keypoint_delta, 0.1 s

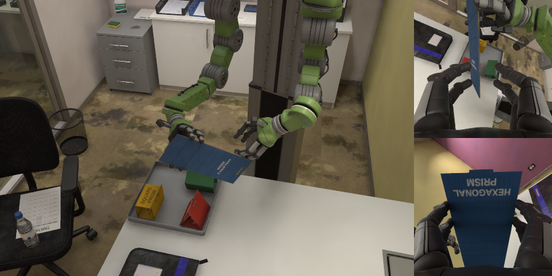R -90 857 944, 22 1 -97, -56 82 -12, 113, tips 18 -66 148, 18 64 147, -18 64 147, -18 -65 147. L 94 854 973, -70 68 21, 1 -29 96, 42, tips 19 29 147, 18 -29 146, -18 -29 146, -18 29 147. Base. Camera 1250, -2 64 76, 100 2 0

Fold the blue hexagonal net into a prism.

R504514504481509493499486501t500527503i500457500m500458500r500546500 L494513504505512487507504494t500497500i500502500m500502500r500497500 B500500500
